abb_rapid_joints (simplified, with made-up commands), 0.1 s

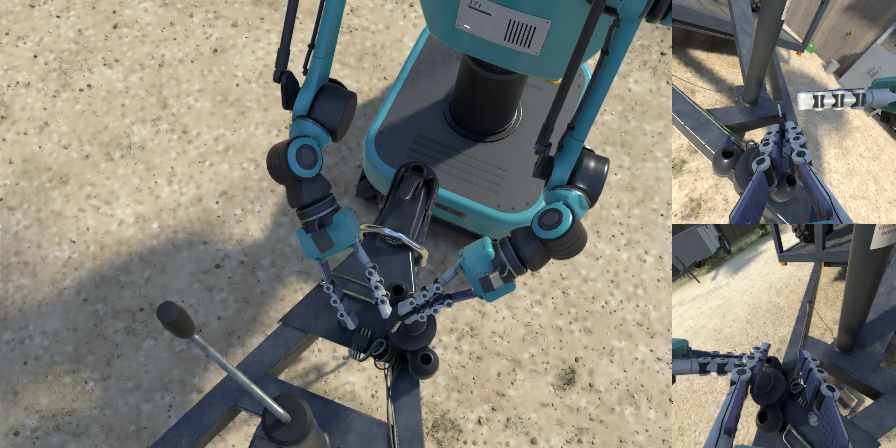R joints -1 64 147 51 61 144, 752 8 689, 47 69 -55, 52 -72 -45, 45. L joints 5 65 162 55 55 154, 712 71 665, 63 -61 -48, -29 -76 59, 5. Torso joints 6. Camera 1089 131 1747, -38 -19 -90, -43 90 -1
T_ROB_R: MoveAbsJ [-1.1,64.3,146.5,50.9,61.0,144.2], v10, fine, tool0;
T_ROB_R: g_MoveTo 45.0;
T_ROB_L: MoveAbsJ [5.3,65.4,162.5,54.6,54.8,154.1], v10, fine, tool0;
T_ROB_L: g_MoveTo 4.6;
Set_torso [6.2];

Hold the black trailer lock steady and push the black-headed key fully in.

T_ROB_R: MoveAbsJ [-0.7,65.4,147.8,51.4,65.2,133.4], v100, fine, tool0;
T_ROB_R: g_MoveTo 52.1;
T_ROB_L: MoveAbsJ [8.4,62.7,162.2,49.3,62.7,145.7], v300, fine, tool0;
T_ROB_L: g_MoveTo 0.4;
